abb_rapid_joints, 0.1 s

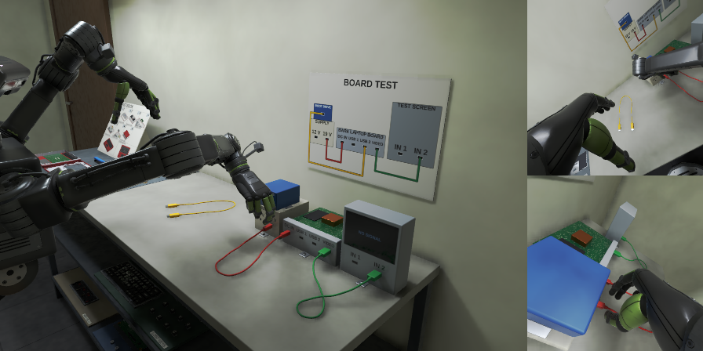R joints 110 31 -118 75 -102 99 -48, 585 -318 80, 11 -3 -99, -3 -100 3, 28, tips 15 25 124, 24 68 125, 6 68 126, -10 41 66, -21 39 59. L joints 137 5 -77 88 99 -104 85, 355 -68 358, 0 0 -100, -100 0 0, 96, tips 15 12 123, 21 -106 124, 4 -106 125, -13 -107 122, -28 -104 102. Torso joints 326. Base. Camera -61 -1048 521, 63 71 -31, 75 -67 0
T_ROB_R: MoveAbsJ [110.0,30.7,-118.1,74.6,-102.0,99.2,-48.1], vmax, fine, tool0;
T_ROB_R: g_MoveTo 28.0;
T_ROB_R: Set_thumb [14.9,25.3,124.4];
T_ROB_R: Set_index [23.8,68.2,125.4];
T_ROB_R: Set_middle [6.4,68.4,125.6];
T_ROB_R: Set_ring [-10.0,40.6,66.2];
T_ROB_R: Set_little [-21.4,39.0,59.2];
T_ROB_L: MoveAbsJ [136.8,5.3,-77.5,87.7,99.4,-103.7,84.6], vmax, fine, tool0;
T_ROB_L: g_MoveTo 96.0;
T_ROB_L: Set_thumb [15.0,12.0,123.1];
T_ROB_L: Set_index [21.1,-105.6,124.2];
T_ROB_L: Set_middle [4.0,-106.2,125.3];
T_ROB_L: Set_ring [-12.6,-106.9,121.5];
T_ROB_L: Set_little [-28.2,-104.4,102.2];
Set_torso [326.3];
Set_base [0.0,0.0,0.0];

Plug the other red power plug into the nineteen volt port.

T_ROB_R: MoveAbsJ [107.3,28.9,-118.3,70.6,-102.6,97.3,-48.6], vmax, fine, tool0;
T_ROB_R: g_MoveTo 27.8;
T_ROB_R: Set_thumb [14.8,25.3,124.5];
T_ROB_R: Set_index [23.5,68.4,125.4];
T_ROB_R: Set_middle [6.4,68.6,125.8];
T_ROB_R: Set_ring [-9.8,40.8,65.4];
T_ROB_R: Set_little [-21.1,38.9,58.7];
T_ROB_L: MoveAbsJ [136.8,5.2,-77.4,87.7,99.5,-103.7,84.7], vmax, fine, tool0;
Set_base [-0.1,0.0,0.0];
